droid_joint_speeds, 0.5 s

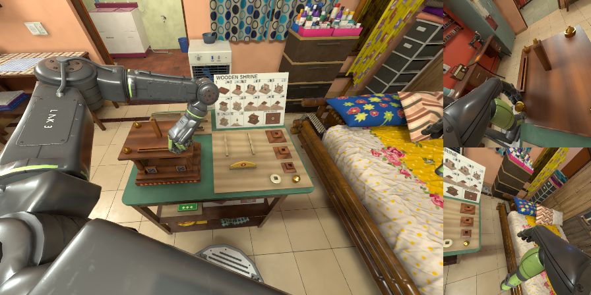R joints 104 73 -68 124 -101 101 -119, 409 -321 1182, 0 0 -100, 96 -26 0, 96, tips 15 -12 123, 21 106 124, 4 106 125, -13 107 122, -28 104 102. L joints 102 41 -112 97 107 -110 -163, 403 271 981, 1 0 -100, 80 -60 0, 24, tips 17 -26 124, 24 -66 124, 6 -66 124, -10 -43 56, -22 -41 51. Torso joints 452. Base. Head 18 50. Camera 96 23 1417, 61 20 -77, 31 -95 0

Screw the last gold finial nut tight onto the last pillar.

[0.00, 0.00, 0.00, 0.00, 0.00, 0.00, 0.00, 0.00, 0.000, 0.000, 0.000, 0.000, 0.000, 0.000, 0.000, 0.000, 0.000, 0.000, 0.000, 0.000, 0.000, 0.000, 0.000, -0.03, 0.30, 0.02, -0.30, 0.70, 0.45, 1.36, 0.62, -0.002, 0.006, 0.002, 0.000, -0.004, 0.001, 0.000, -0.005, 0.000, 0.000, 0.006, 0.014, 0.001, 0.004, 0.013, 0.000, 0.000, 0.000, 0.000, 0.00, 0.00]
